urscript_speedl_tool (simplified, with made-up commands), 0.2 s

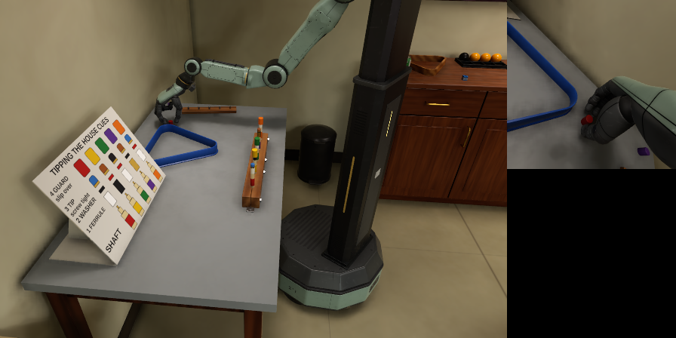R -362 735 1494, 0 100 0, -99 0 -12, 30, tips 19 32 149, 31 81 150, 9 81 150, -14 49 79. Base. Camera 767, 0 55 83, 100 -1 0

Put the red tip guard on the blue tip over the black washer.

speedl(in_tool([-0.002, -0.002, 0.024, 0.00, 0.00, 0.00]), a=5)
rq_move(189)
set_thumb([0.000, 0.000, 0.000])
set_index([0.000, 0.000, 0.000])
set_middle([0.000, 0.000, 0.000])
set_ring([0.000, 0.000, 0.000])
set_base([0.000, 0.000, 0.00])
